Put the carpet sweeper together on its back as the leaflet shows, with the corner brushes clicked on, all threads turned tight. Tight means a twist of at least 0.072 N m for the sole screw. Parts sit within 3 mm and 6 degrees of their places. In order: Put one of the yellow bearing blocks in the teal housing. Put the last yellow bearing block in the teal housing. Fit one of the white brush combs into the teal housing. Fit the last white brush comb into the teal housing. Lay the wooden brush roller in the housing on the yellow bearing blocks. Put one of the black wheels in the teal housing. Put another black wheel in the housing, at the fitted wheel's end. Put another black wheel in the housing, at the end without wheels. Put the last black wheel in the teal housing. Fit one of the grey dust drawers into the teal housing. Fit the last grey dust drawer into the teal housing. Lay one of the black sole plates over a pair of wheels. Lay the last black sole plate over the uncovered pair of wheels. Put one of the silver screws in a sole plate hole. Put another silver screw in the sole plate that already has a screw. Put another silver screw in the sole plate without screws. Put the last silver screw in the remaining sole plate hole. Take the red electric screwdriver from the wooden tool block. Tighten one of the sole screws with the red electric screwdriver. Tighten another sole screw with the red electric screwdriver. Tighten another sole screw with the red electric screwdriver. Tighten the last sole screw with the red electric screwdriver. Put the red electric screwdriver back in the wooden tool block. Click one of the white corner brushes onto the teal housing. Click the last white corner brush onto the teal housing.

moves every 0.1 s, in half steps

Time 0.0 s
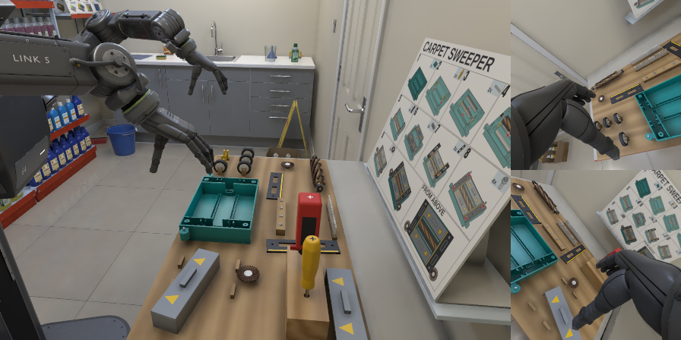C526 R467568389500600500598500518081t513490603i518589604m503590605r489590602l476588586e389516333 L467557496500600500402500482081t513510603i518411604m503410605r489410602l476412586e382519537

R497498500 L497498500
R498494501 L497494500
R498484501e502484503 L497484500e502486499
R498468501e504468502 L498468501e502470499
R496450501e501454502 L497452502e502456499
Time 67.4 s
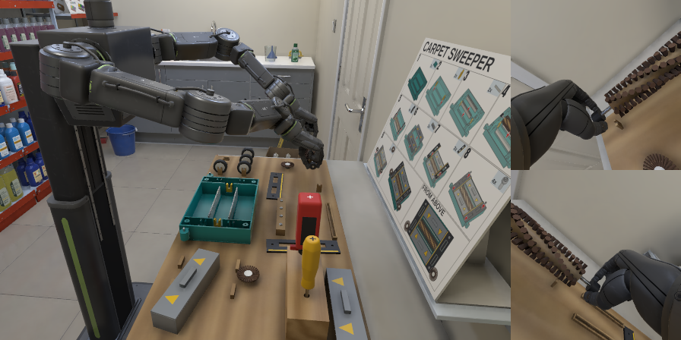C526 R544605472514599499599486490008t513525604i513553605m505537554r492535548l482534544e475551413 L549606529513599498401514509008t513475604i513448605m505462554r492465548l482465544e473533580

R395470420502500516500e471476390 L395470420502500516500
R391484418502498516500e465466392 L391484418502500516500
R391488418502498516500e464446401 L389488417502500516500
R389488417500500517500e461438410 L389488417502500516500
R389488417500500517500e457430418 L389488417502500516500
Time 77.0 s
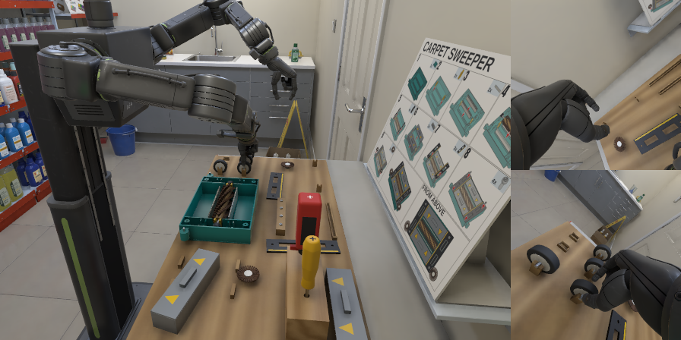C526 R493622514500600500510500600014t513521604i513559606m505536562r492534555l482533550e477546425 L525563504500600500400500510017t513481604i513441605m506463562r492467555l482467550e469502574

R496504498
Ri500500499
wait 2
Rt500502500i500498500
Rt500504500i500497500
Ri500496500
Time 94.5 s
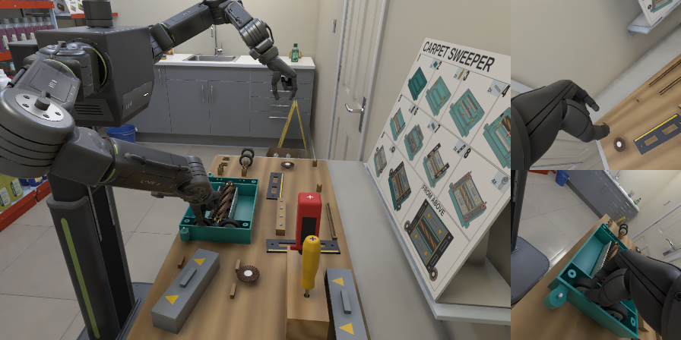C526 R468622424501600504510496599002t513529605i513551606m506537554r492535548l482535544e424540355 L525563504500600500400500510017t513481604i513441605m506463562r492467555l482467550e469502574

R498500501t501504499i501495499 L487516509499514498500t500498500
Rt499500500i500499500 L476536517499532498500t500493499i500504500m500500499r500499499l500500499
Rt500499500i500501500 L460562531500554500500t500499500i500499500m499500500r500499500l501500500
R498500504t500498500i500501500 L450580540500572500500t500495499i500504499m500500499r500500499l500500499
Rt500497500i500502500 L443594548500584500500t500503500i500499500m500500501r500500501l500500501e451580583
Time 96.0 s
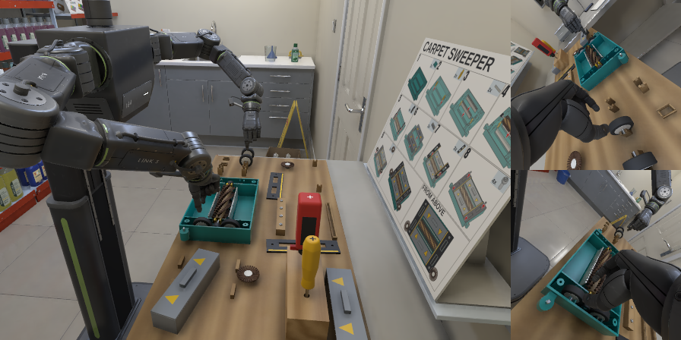C526 R469611425501600500510500599013t513521604i512558606m506537559r492534553l482534548e420536354 L496613528500600500504500600015t513480604i513442605m505463562r492466556l482467550e454535598

Rm500500502l500500501 L491510504
Rm500500502r500500501l500500501
Rl501499502
hold
L498498501
hold
L498506501
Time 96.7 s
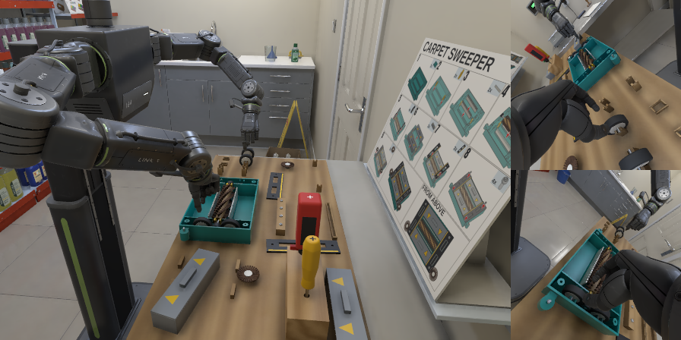C526 R469610425500600499510501599013t513521604i512558606m505536562r492534555l483533550e420536354 L495614528500600500510500600015t513480604i513442605m505463562r492466556l482467550e454536598

L500518503
L500530503
L500536503
L498536501
L498528501
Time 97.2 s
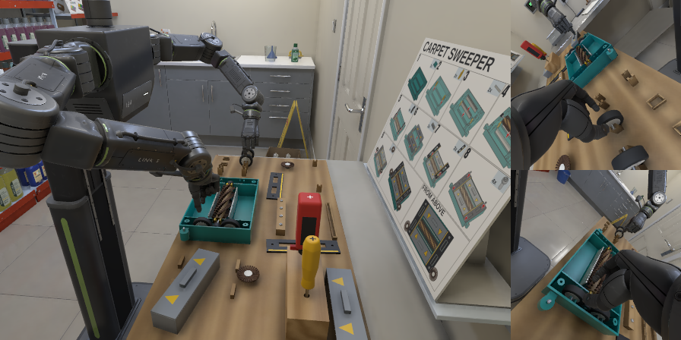C526 R469610425500600499510501599013t513521604i512558606m505536562r492534555l483533550e420536354 L495620529500600500510500600015t513480604i513442605m505463562r492466556l482467550e455539597

L498516501
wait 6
L498500501
hold
hold
L498498501
hold
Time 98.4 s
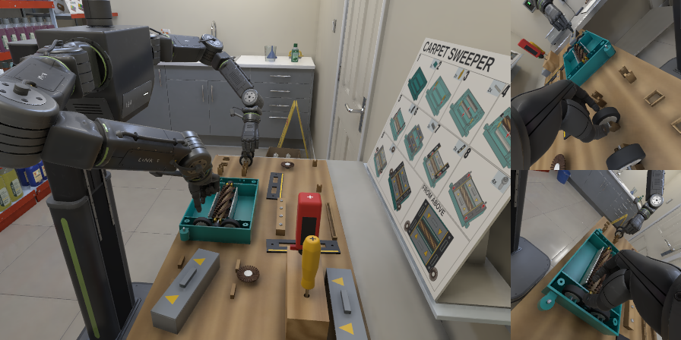C526 R469610425500600499510500599013t513521604i512558606m505536562r492534555l483533550e420536354 L495623529500600500510500600015t513480604i513442605m505463562r492466556l482467550e456540596

hold
Lt500496500i500503500
hold
Li500503500
Lt500497500i500503500
Lt500497500i500503500
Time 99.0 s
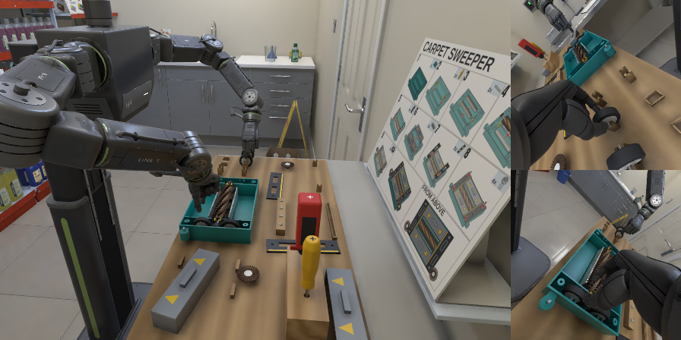C526 R469610425500600499510500599013t513521604i512558606m505536562r492534555l483533550e420536354 L495623529500600500510500600009t513476604i513445605m505463562r492466556l482467550e456540597

Li500503500
Lt500497500i500503500
Lt500497500i500504500
hold
Lt500501500i499500500
Lt500496499i501504499m500500499r500500499l500500499
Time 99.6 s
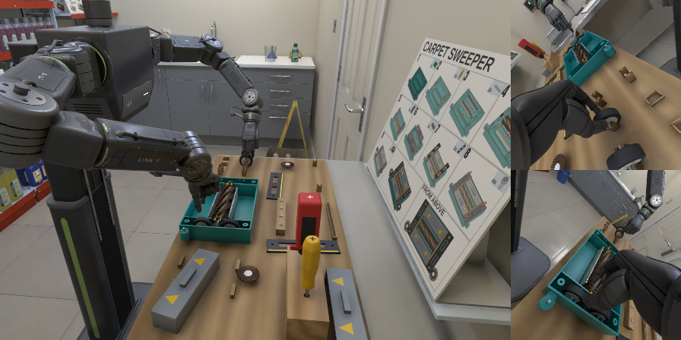C526 R469610425500600499510500599013t513521604i512558606m505536562r492534555l483533550e420536354 L495623529500600500510500600005t513473604i513448605m505463562r492466556l482467550e456540597

Lt500494498i501507498m500500497r500500497l501500498
L498488501
L497470500t500493498m500500497l501500498e496482505
L497442500m500500497r500500498l500500498e488472511
L497416500r500500498l500500498e482464515
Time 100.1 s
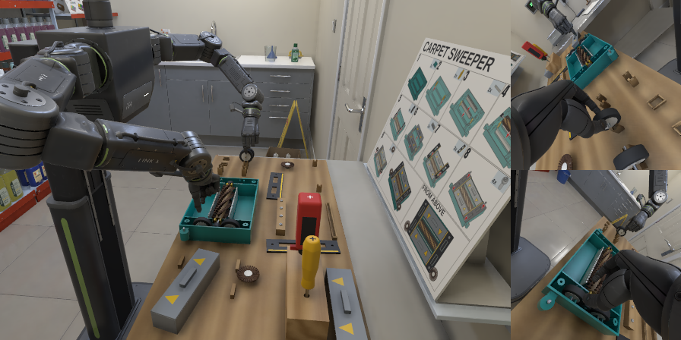C526 R469611425500600499510500599013t513521604i512558606m505536562r492534555l483533550e420536354 L495616529500600500510500600003t513472604i513449605m506463558r492466552l482467547e455537597

L498398487m500500497r500500498l500500498
L496396466500500500500
L495418437t501494499m500500498r500500498l500499498
L494456409
L493494390e574484445
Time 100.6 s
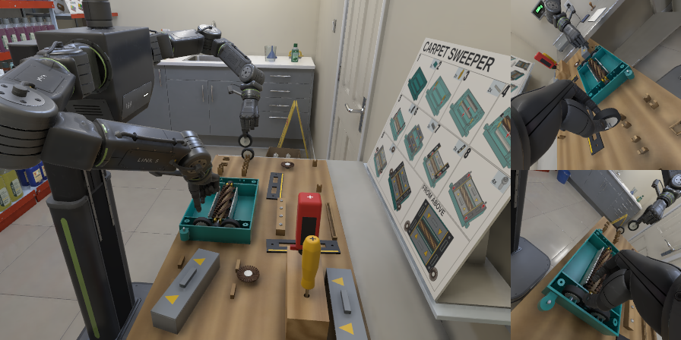C526 R469610425500600499510501599013t513521604i512558606m505536562r492534555l483533550e420537354 L494599517501600500509500600003t513472604i513449605m506463555r492466550l482466545e456531597

L493520383m500500499r499499499l500499499e585490430
L492532381e585496420
Re503494500 L490538382e583502409
L491536386e577504404
L492532395
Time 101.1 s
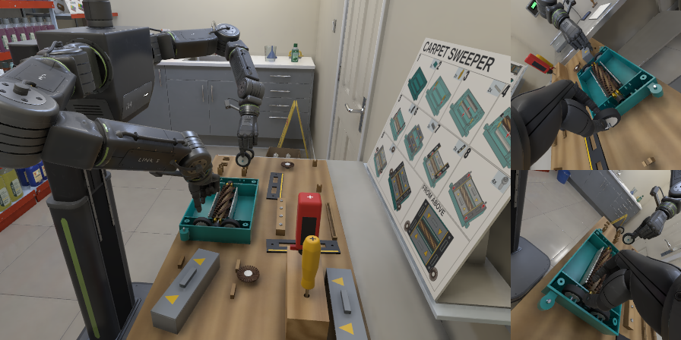C526 R469610424500600499510500599013t513521604i512558606m505536562r492534555l483533550e420536354 L493606491500600501510499600003t513472604i513449605m506463554r491465549l482465544e474529579

L492528415
L493520439
L495512465
L497506485
hold
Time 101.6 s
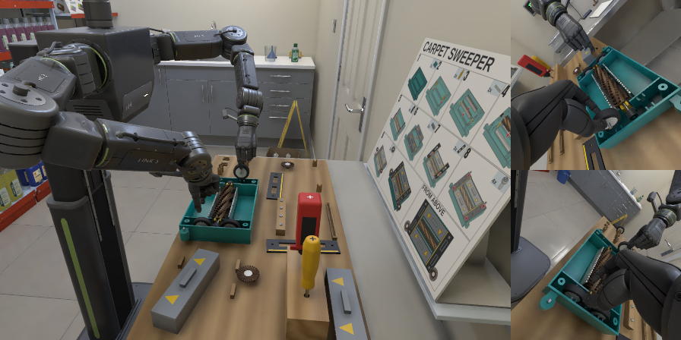C526 R469611424500600500510500599013t513521604i512558606m505536562r492534555l483533550e420536354 L492610480500600500510500600003t513472604i513449605m506463554r491465549l482465544e481530567

hold
L498500501
R498500501
hold
L497498500502498499500
L496506498
L497518500
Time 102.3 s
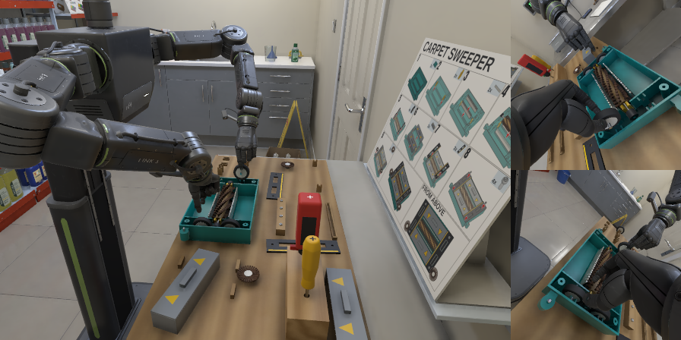C526 R469611424500600500510500599013t513521604i512558606m505536562r492534555l483533550e420536354 L492610480501600501509499600003t513472604i513449605m506463554r491465549l482465544e482530566

L497530500
L498536501
L498536501
L498536501e505518489
L498532501
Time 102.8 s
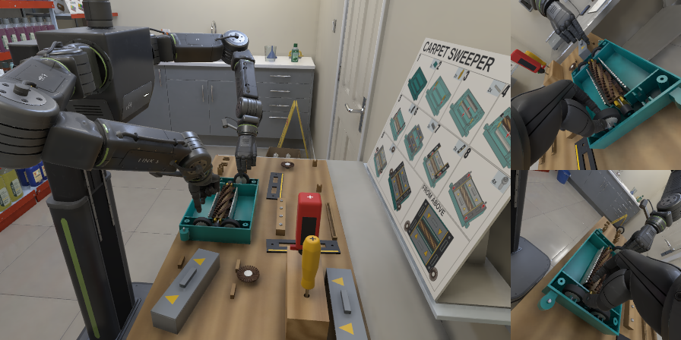C526 R469611424500600500510500599013t513521604i512558606m505536562r492534555l483533550e420536354 L492618480500600501509499600003t513472604i513449605m506463554r491465549l482465544e483534564

L498526501
L497518502
hold
Lt502493498r500499499
hold
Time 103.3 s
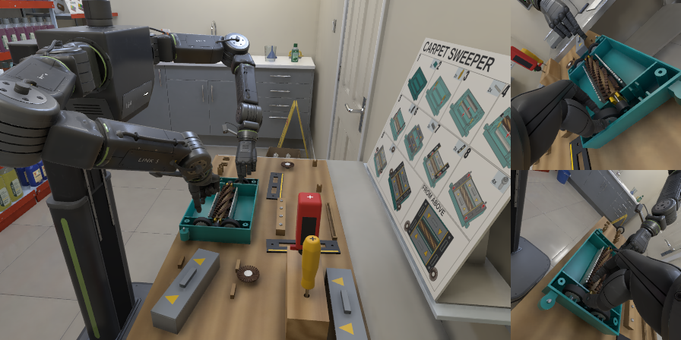C526 R469611424500600500510500599013t513521604i512558606m505536562r492534555l483533550e421535354 L492622480501600501509499600003t513472604i513449605m506463554r491465549l482465544e483536563

hold
Lt500497499i500503499
Lt499500500i500501500r500501500
Lt500501500i500499500
Lt500502500i500498500
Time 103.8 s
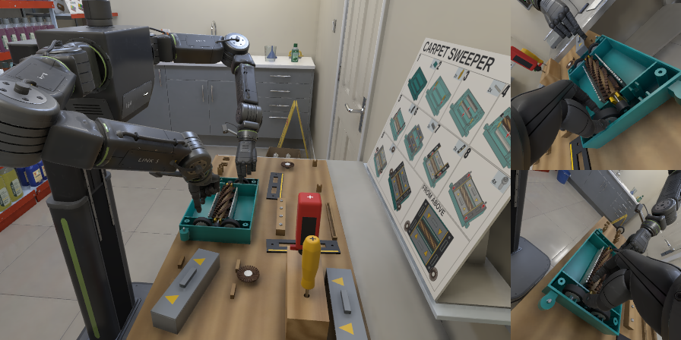C526 R469611424500600500510500599013t513521604i512558606m505536562r492534555l483533550e421535354 L492622480501600501509499600005t513473604i513448605m506463554r491465548l482465544e483536563

Lt500503500i500498500
Lt500504500i500497500
Lt500505500i499496500
Lt500506501i499495500
Lt500506501
Lt500506501i499495501
L498488501t500507501i499495501
L498468501i499494501
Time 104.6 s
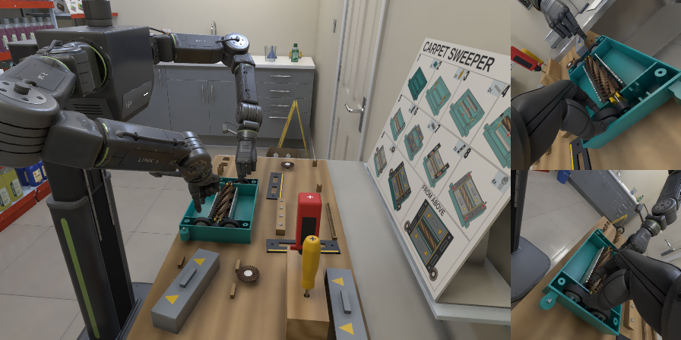C526 R469611424500600500510500599013t513521604i512558606m505536562r492534555l483533550e421535354 L492621480501600501509499600009t513475604i513446605m506463554r491465548l482465544e483536563

L499440508t500506501i500495501
L497414524t500499500i500501500m500500502r500500502l500501502e483450534
L498418553m500500505r500501505l501502503e466458563
L501448588m500501506l500501505e450482585
L503482615e434512601
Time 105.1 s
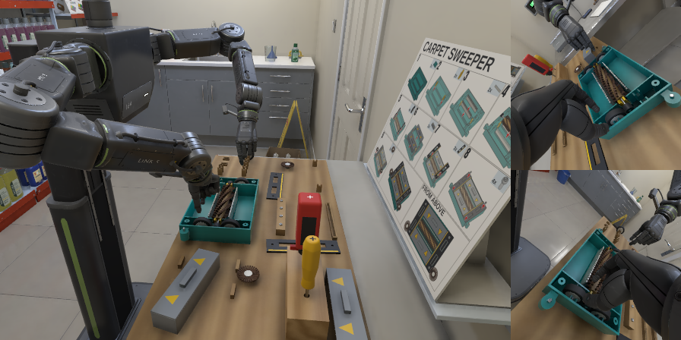C526 R469611424500600500510500599013t513521604i512558606m505536562r492534555l483533550e420536354 L493607487501600500509499600013t513478604i512443605m506463559r492466552l482467547e478528573

L505506631m500501503r500500502e426522599
L503516635m500500502r500500502l500500501
L504520634
L504522634
L504522634501502502500r500500501l501500501
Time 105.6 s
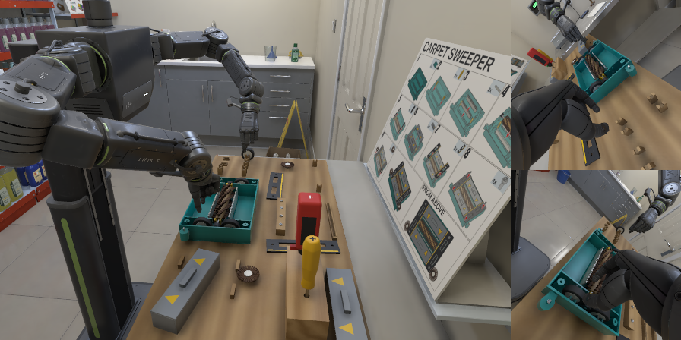C526 R469611425500600500510500599013t513521604i512558606m505536562r492534555l483533550e421535354 L495609516501600500509500600012t513478604i512443605m506464562r492466555l482467549e460534594

L504522630
L503520623e441508537
L502516604e452504526
L502512575e470502516
L501506546e484498509
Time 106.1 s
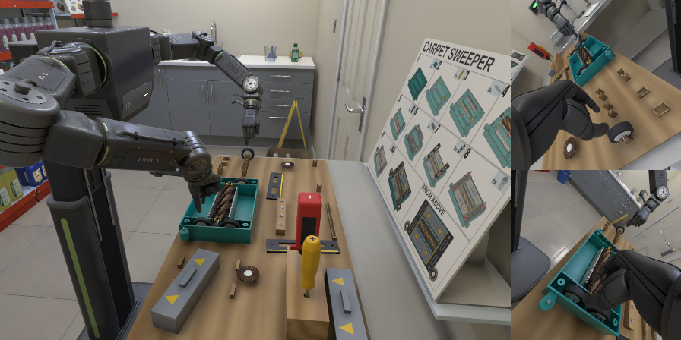C526 R469611425500600499510500599013t513521604i512558606m505536562r492534555l483533550e421536354 L496613541501600500509500600012t513478604i512443605m506464562r492466556l482467550e447536602

L499502523e494502502
L499500508500500500500e498500501
hold
hold
hold
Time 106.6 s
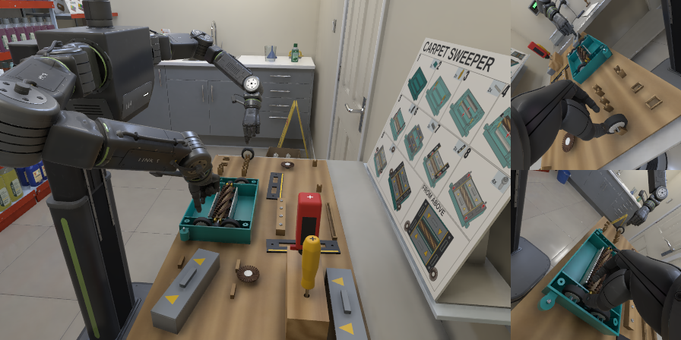C526 R469611425500600499510501599013t513521604i512558606m505536562r492534555l483533550e421536354 L496614544500600500509500600012t513478604i512443605m506464562r492466556l482467550e446536603

L499512498t499502500i500498500
L500526497
L502538499
L500540500t500501500
L498534501500502500500
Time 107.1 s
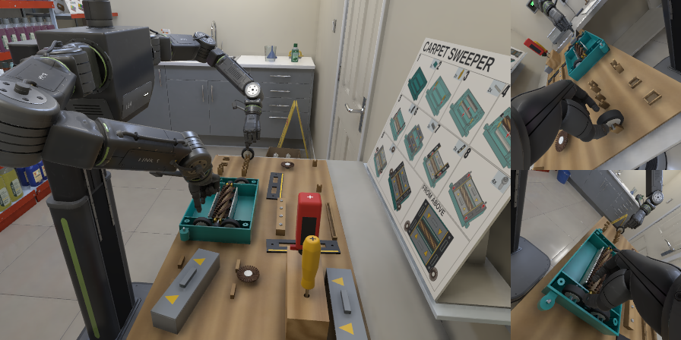C526 R469611425500600499510501599013t513521604i512558606m505536562r492534555l483533550e421536354 L497620543500600500509500600015t512480604i512441605m506464562r492466556l482467550e448538601

L497522500
L497510500
hold
L497500500
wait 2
Lt500495500i500505500
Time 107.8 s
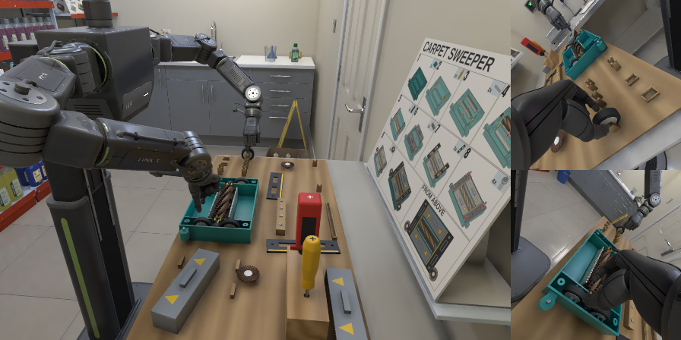C526 R469611425500600499510501599013t513521604i512558606m505536562r492534555l483533550e421536354 L496623543500600500510500599015t512480604i512441605m506464562r492466556l482467550e449539601

hold
Lt500495500i500506500
Lt500496500i501506500
Lt500496500i501506500
Lt500496500i501506500
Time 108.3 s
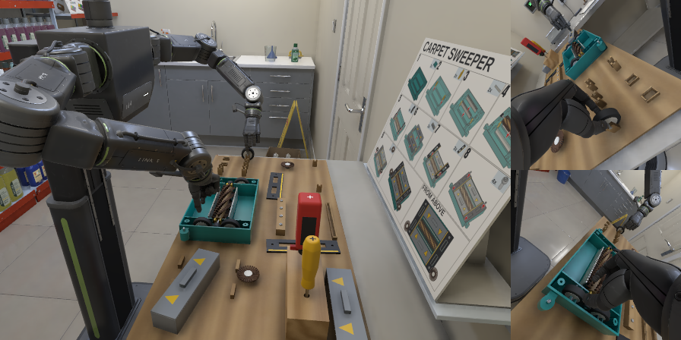C526 R469611425500600499510500599013t513521604i512558606m505536562r492534555l483533550e421536354 L496623543500600500510500599005t513474605i513449606m506464562r492466556l482467550e449539601

Lt500499499i500502499
Lt501495498i501506497m500500499r500500499l500500499
Lt501492498i501508497m500500497r500500497l500500498
Lt501492498i501507498
L497488500m500500497l500500498
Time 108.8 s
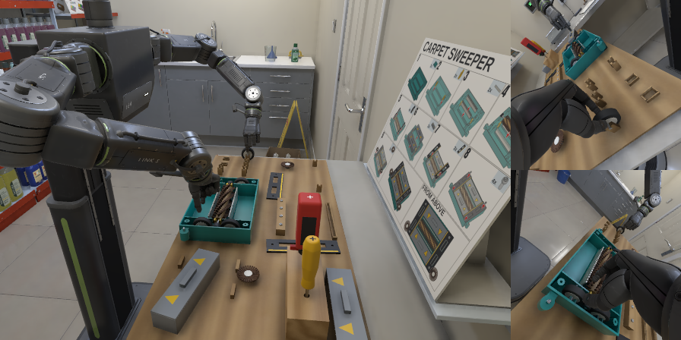C526 R469611425500600499510501599013t513521604i512558606m505536562r492534555l483533550e421536354 L496623543500600500510500599003t513473604i513450605m506464559r492466553l482467548e449539601

L497466500m500500497r500500498l500500498
L497436500r500500498
L498408497
L491400477m500500498r500500498l501499498
Re502500499 L479412446e495472503
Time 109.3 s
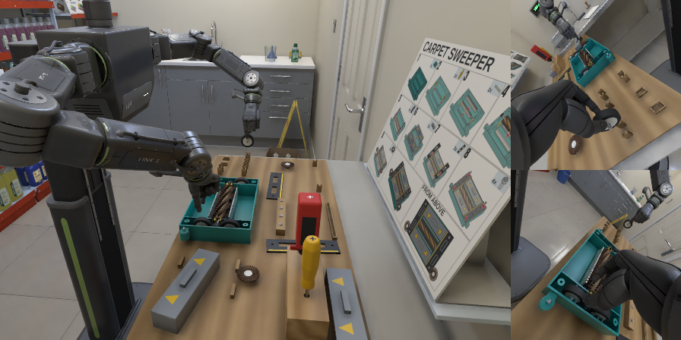C526 R469611425500600499510501599013t513521604i512558606m505536562r492534555l483533550e421536354 L496607541501600500510500599003t513473604i513450605m506464556r492467551l482466546e445536603

L467440415
L461472393m500499498r500499499l500500499
L457496381
L454506376e569488459
L454510376e577486450
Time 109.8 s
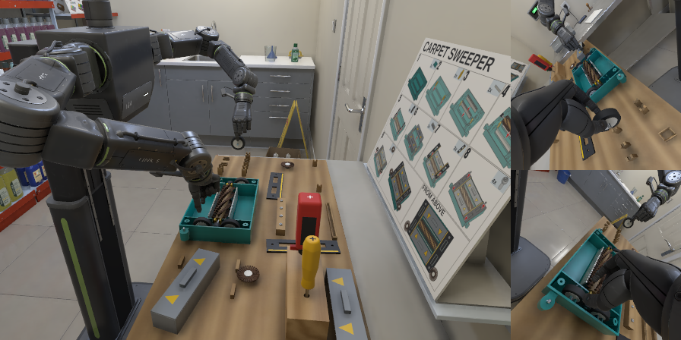C526 R469611425500600499510501599013t513521604i512558606m505536562r492534555l483533550e421536354 L487602517500600501510499599004t513473604i513450605m506463554r492466549l482466544e453532599

L452508377r500499499l500499499
L454510376
L453508374
L454512380
L456516389
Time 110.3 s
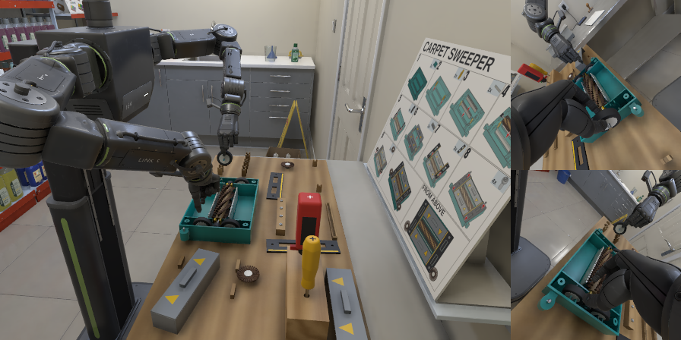C526 R469611424500600499510501599013t513521604i512558606m505536562r492534555l483533550e421536354 L477605490500600501510499599004t513473604i513450605m506463554r492465548l482465544e472530582

L464524415
L479530449499498498500e535524449
L491530480
hold
hold
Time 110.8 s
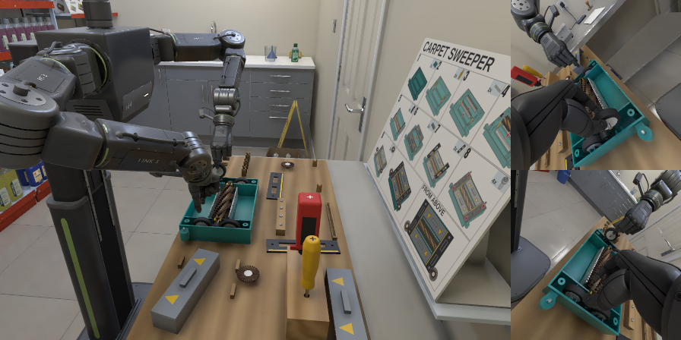C526 R469611424500600500510500599013t513521604i512558606m505536562r492534555l483533550e420536354 L474610481500600501509499600004t513473604i513450605m506463554r492465548l482465544e479534571

hold
L498500501
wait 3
L498500504
hold
L497500502
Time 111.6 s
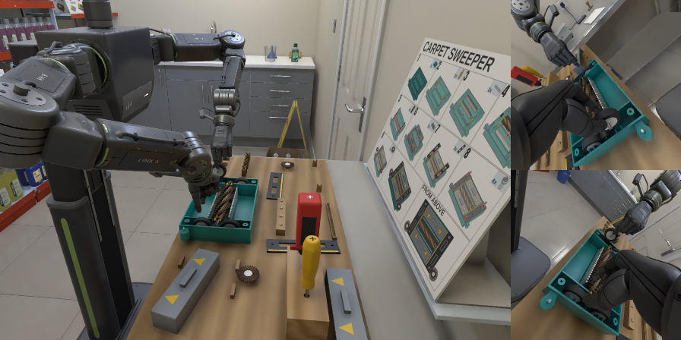C526 R469611424500600500510500599013t513521604i512558606m505536562r492534555l483533550e420536354 L474610482501600500509500600004t513473604i513450605m506463554r492465548l482465544e479534571

hold
hold
L497500500498502501500
L499502498497502502500
L500512500
L498522501
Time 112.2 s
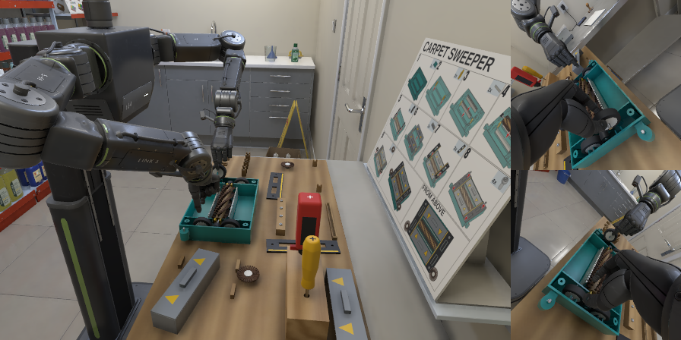C526 R469611424500600500510500599013t513521604i512558606m505536562r492534555l483533550e420536354 L474612481499600499510501599004t513473604i513450605m506463554r492465548l482465544e479535571

L497532502
L497536502
L497536502
L497534500
L498530501
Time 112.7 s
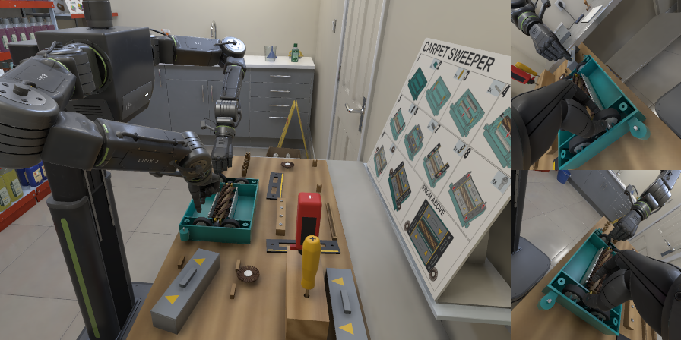C526 R469611424500600500510500599013t513521604i512558606m505536562r492534555l483533550e420536354 L474620481499600499510501599004t513473604i513450605m506463554r492465548l482465544e479540570

L498522501
L497512502499500498500
hold
hold
hold
